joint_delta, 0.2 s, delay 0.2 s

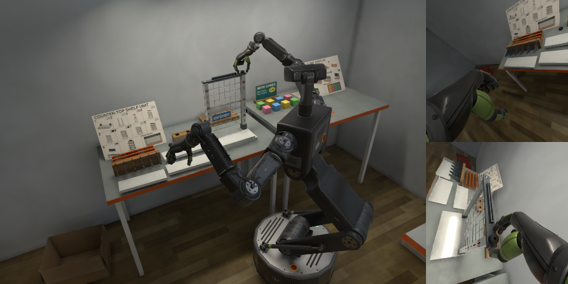R joints 124 43 -84 58 104 -91 -10, 554 -299 1191, 1 0 -100, 86 51 0, 40, tips 15 19 124, 24 74 125, 6 74 125, -10 40 67, -21 39 60. L joints 116 97 -79 111 80 -87 26, 378 503 1050, 9 2 -100, -96 -26 -9, 56, tips 15 -11 124, 21 -82 125, 4 -83 125, -13 -82 122, -27 -85 109. Torso joints 310. Base. Camera -404 1220 1798, 54 -65 -53, -80 -60 -7

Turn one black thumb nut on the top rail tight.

R500499500499500500500490t500505500i500495500m500495500r500500500l500500500 L500500500500500500500501t500501500i500500500m500499500r500501500l500500499 B500500500
